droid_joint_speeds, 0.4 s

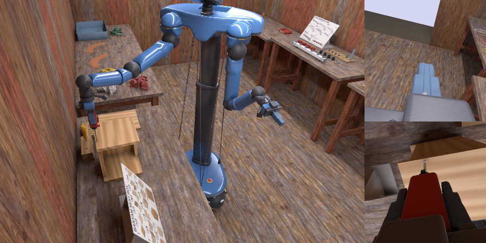R joints 15 71 35 1 -106 33, 725 -382 435, 1 1 -100, -74 -67 -1, 46. L joints 47 -4 142 2 -63 -1, 396 556 470, 67 69 -27, 72 -70 0, 0. Torso joints 779. Base. Camera 1630 504 1300, -75 -30 -60, -38 92 2

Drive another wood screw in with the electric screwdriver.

[0.00, 0.00, -0.03, 0.00, 0.02, 0.00, 0.62, 0.00, 0.00, 0.00, 0.00, 0.00, 0.00, 1.00, 0.000, 0.000, 0.000, 0.000]
